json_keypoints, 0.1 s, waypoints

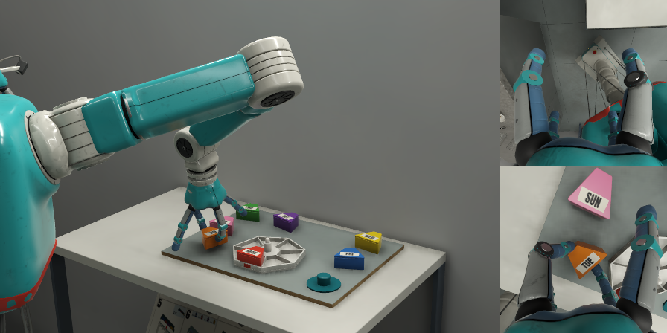R 300 -481 45, 18 -9 -98, -83 -54 -10, 38, tips 0 -26 123, 87 0 115, 0 25 123, -87 0 115. L 351 -52 282, 0 1 -100, 0 -100 -1, 126, tips 0 73 123, 73 0 123, 0 -73 123, -73 0 123. Base. Camera -1050 -451 621, 95 -8 -31, -9 -100 -3
{"right": {"points": [279.1, -470.1, 162.2, 324.5, -465.0, 47.5, 276.1, -496.4, 41.6], "thumb": [0.0, -26.2, 122.9], "index": [87.3, 0.0, 115.5], "middle": [0.0, 25.2, 122.7], "ring": [-87.2, 0.0, 115.5]}, "left": {"points": [351.5, -52.5, 401.6, 351.5, -125.0, 281.3, 350.9, 21.1, 282.0], "thumb": [0.0, 72.7, 123.1], "index": [72.8, 0.0, 123.1], "middle": [0.0, -72.8, 123.1], "ring": [-72.8, 0.0, 123.1]}, "base": [0.0, 0.0, 0.000]}

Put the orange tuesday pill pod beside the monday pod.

{"right": {"points": [277.9, -469.8, 187.8, 317.6, -469.0, 72.5, 281.4, -491.9, 68.0], "thumb": [0.0, -20.2, 121.1], "index": [81.3, 0.0, 119.5], "middle": [0.0, 16.5, 119.9], "ring": [-81.2, 0.0, 118.5]}, "left": {"points": [350.9, -52.4, 401.8, 350.6, -124.9, 281.4, 351.2, 21.2, 282.1]}, "base": [-0.4, -0.1, 0.001]}
